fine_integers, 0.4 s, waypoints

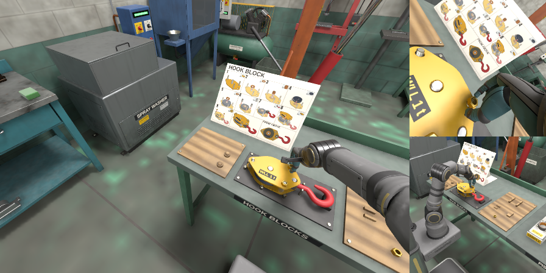R 503 135 69, -2 -2 -100, 97 25 -2, 16, tips 12 19 104, 13 60 105, 5 36 62. Base. Camera 9 203 590, 61 38 -69, 53 -85 0
50293,13519,6863,-19162,-24854,336,1591,1249,1933,10443,1302,5954,10502,540,3613,6163,0,0,0

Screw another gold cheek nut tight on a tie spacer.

50592,13606,7260,-5119,-30945,38,1573,1234,1948,10442,1364,5981,10489,539,3618,6219,7,-7,-1
